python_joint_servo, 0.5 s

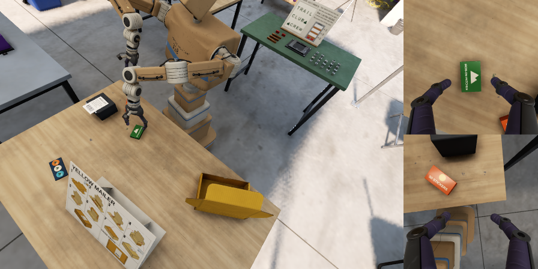R joints 119 23 -111 129 -70 1 -76, 349 -184 135, 21 0 -98, 0 -100 0, 77, tips 0 -47 146, 0 47 147. L joints 103 -6 -123 58 -69 15 -79, 511 125 74, 17 12 -98, 58 -82 0, 76, tips 0 47 146, 0 -46 147. Torso joints 473. Base. Camera 706 720 952, -44 -32 -84, -75 65 15
right.servo_j([2.077, 0.405, -1.944, 2.253, -1.215, 0.026, -1.331])
right.gripper.move(0.077)
right.move_thumb(0.000, -0.047, 0.146)
right.move_index(0.000, 0.047, 0.147)
left.servo_j([1.797, -0.110, -2.141, 1.015, -1.196, 0.264, -1.373])
left.gripper.move(0.076)
left.move_thumb(0.000, 0.047, 0.146)
left.move_index(0.000, -0.046, 0.147)
torso.move(0.473)
base.move(0.000, 0.000, 0.000)

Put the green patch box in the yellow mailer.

right.servo_j([2.077, 0.405, -1.944, 2.254, -1.215, 0.026, -1.330])
left.servo_j([1.664, -0.142, -2.200, 0.928, -1.114, 0.212, -1.382])
left.gripper.move(0.077)
